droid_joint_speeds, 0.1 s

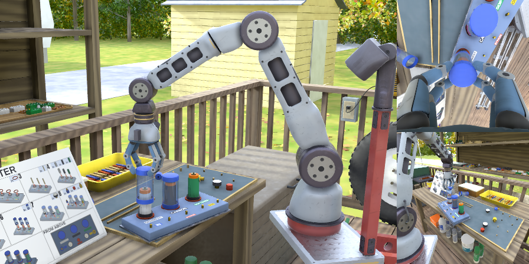R joints 17 21 103 1 56 -166, 811 -153 197, 0 1 -100, -85 53 1, 35, tips 19 -25 146, 18 26 146, -18 27 146, -18 -27 146. Torso joints 319. Base. Camera 914 1265 670, -18 -95 -24, -98 18 1

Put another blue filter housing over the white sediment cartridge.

[0.00, 0.09, 0.07, 0.00, -0.16, 0.00, 0.84, 0.000, 0.000, 0.000, 0.000, 0.000, 0.000, 0.000, 0.000, 0.000, 0.000, 0.000, 0.000, 0.000, 0.000, 0.000, 0.00]
